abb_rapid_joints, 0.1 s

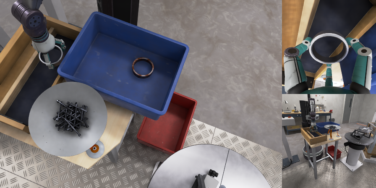R joints 67 60 82 38 -112, 228 -391 865, 0 0 -100, 71 71 0, 81, tips 0 -48 123, 41 24 123, -40 23 123. Torso joints 679. Camera 753 -310 1647, -30 20 -93, 40 91 7
MoveAbsJ [66.6,60.5,82.3,37.8,-111.6], vmax, fine, tool0;
g_MoveTo 80.9;
Set_thumb [0.0,-48.4,123.4];
Set_index [40.9,23.6,123.2];
Set_middle [-39.7,22.9,123.3];
Set_torso [679.0];

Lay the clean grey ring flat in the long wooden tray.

MoveAbsJ [66.8,63.3,80.8,36.5,-111.8], vmax, fine, tool0;
g_MoveTo 66.0;
Set_thumb [0.0,-27.3,121.3];
Set_index [8.9,5.6,115.2];
Set_middle [-7.7,6.9,115.3];
